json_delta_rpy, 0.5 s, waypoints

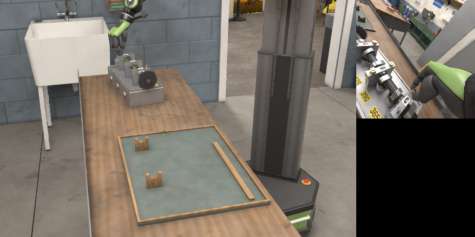R 372 -665 1019, 1 0 -100, 93 -37 1, 0, tips 8 36 124, 22 55 126, 7 45 70, -10 42 62. Base. Camera 1962 348 1562, -82 -37 -43, -41 91 -1

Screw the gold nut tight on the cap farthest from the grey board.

{"arm": {"position": {"x": 0.0, "y": 0.0, "z": 0.2}, "rotation": {"roll": -0.1, "pitch": 0.0, "yaw": -0.1}, "thumb": {"thumb_x": 9.7, "thumb_y": 7.9, "thumb_z": -3.1}, "index": {"index_x": -5.0, "index_y": -6.2, "index_z": -2.9}, "middle": {"middle_x": 0.0, "middle_y": -0.1, "middle_z": -0.9}, "ring": {"ring_x": 0.0, "ring_y": 0.0, "ring_z": 0.1}}, "base": {"forward": 0.1, "left": 0.0, "turn_left": 0.0}}
